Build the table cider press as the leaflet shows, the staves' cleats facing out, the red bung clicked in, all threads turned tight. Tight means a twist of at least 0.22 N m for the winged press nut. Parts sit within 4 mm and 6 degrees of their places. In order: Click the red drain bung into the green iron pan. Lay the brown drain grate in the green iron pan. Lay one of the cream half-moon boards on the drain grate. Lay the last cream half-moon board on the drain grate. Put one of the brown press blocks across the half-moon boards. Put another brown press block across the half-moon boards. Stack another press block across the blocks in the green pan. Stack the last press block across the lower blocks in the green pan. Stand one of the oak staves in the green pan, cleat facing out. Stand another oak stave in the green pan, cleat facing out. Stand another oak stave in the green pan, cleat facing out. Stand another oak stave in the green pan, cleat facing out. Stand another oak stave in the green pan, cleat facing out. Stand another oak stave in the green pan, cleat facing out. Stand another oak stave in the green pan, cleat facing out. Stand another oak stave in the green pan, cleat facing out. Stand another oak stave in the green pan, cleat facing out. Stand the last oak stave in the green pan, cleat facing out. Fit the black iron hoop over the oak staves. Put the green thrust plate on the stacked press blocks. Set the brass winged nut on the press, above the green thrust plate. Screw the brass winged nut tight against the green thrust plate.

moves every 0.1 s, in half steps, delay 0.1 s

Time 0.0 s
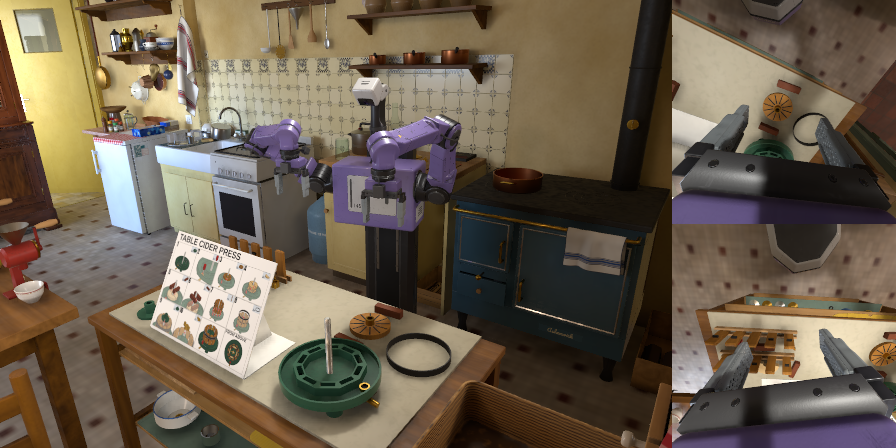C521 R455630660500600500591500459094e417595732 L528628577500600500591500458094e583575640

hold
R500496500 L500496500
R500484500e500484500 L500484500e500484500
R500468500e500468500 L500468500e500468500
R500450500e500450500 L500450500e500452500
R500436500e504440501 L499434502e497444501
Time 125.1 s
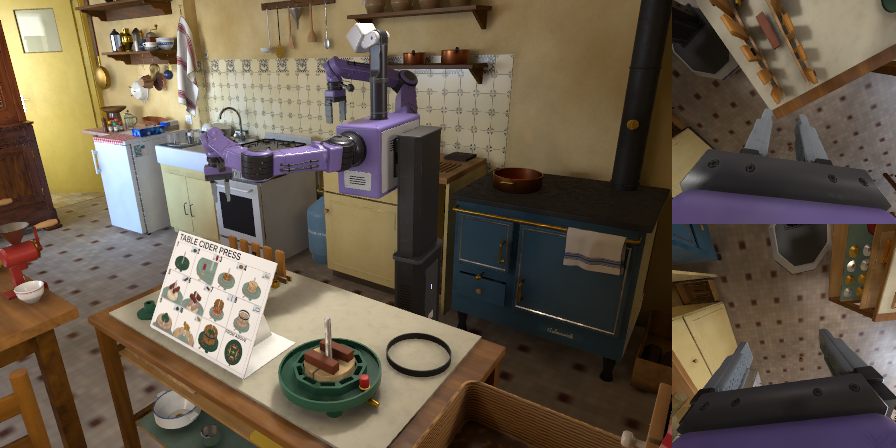C521 R498584776500600500444500417094e575549801 L391634669500600500401500483034e436586599

L499500496 B500500479
B499500491
R497500497 L499500496 B490500499
B476500502
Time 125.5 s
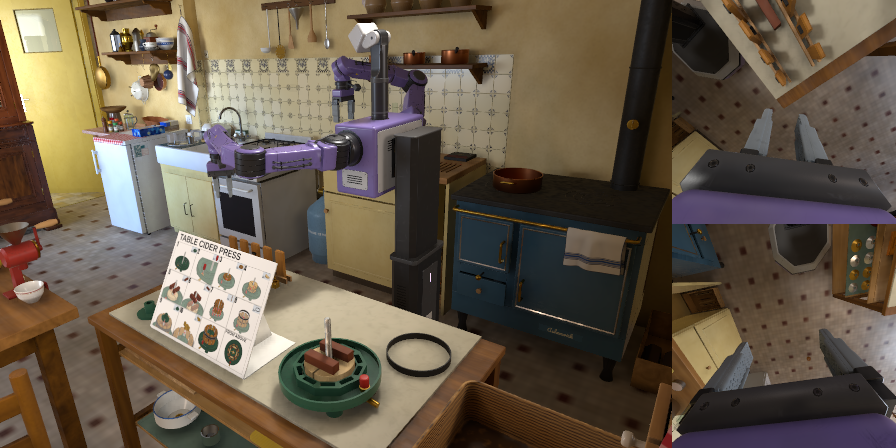C521 R504584779500600500438500421094e584549799 L390634679500600500401500490034e431586606

B465500502
L511492491501498503500 B463500502
B473500501
R499500502 B488500503
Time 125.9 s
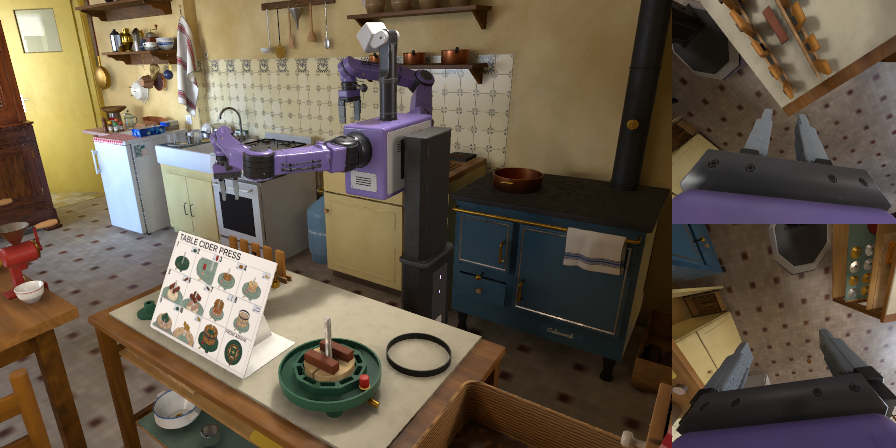C521 R513584771500600500439500421094e592549792 L399634671500600500401500489034e441586598

B499500511
B502500525
L493506502 B501500541
R503496490 B500500554
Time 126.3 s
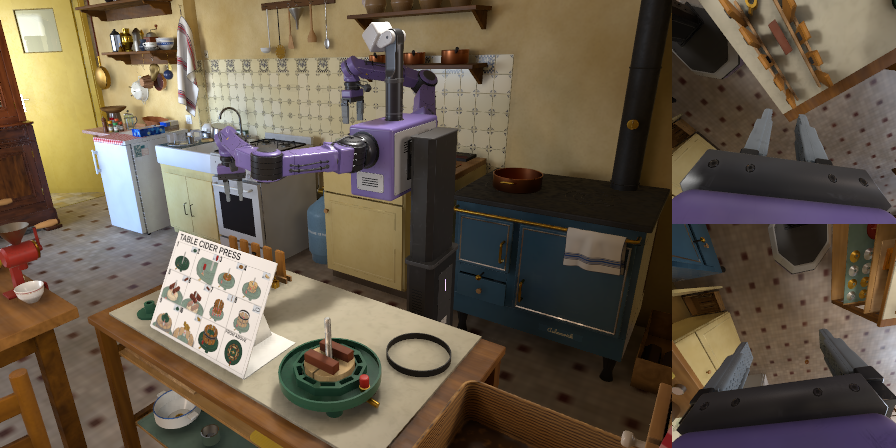C521 R512585769500600500441500419094e591549791 L401635665500600500401500486034e445586593

L509494486 B500500565
B500500572
B500500576
B500500576
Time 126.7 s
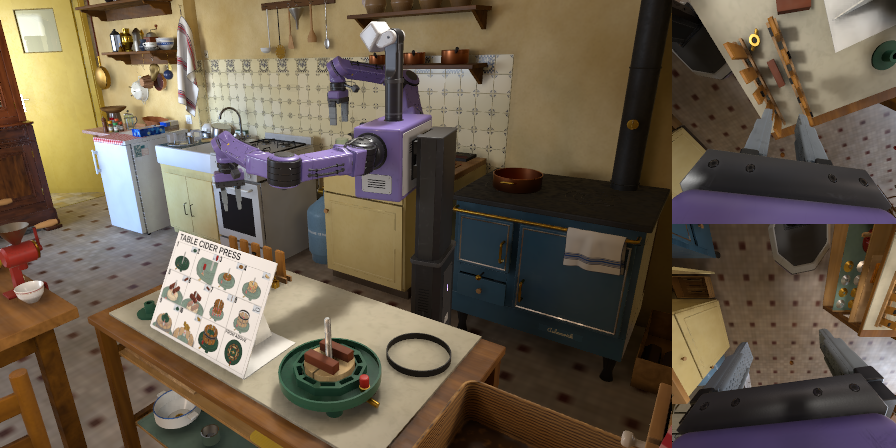C521 R497584758499600500456500410094e569549795 L406634636499600500405500468034e461586574

L500500500 B500500574
B500500568
B500500559
B500500546
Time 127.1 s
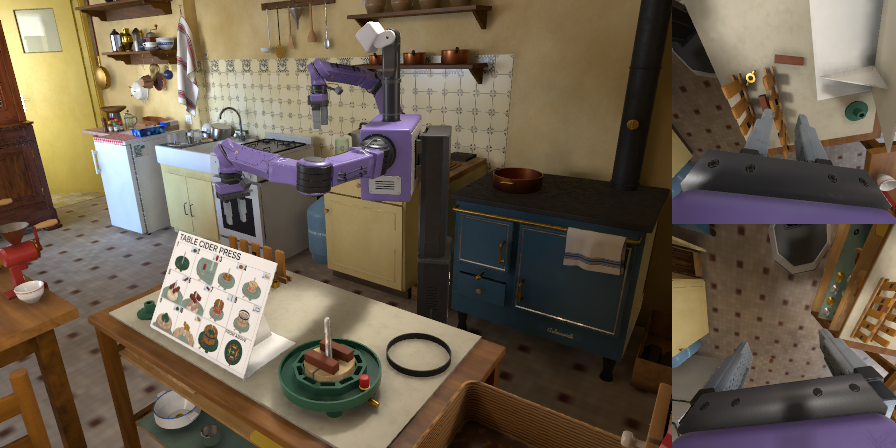C521 R479584744500600500476500403094e543549795 L416634606500600500414500449034e484586556

L498500506 B500500532
B500500517
R501500504 L498500506
R503500503 L499500504
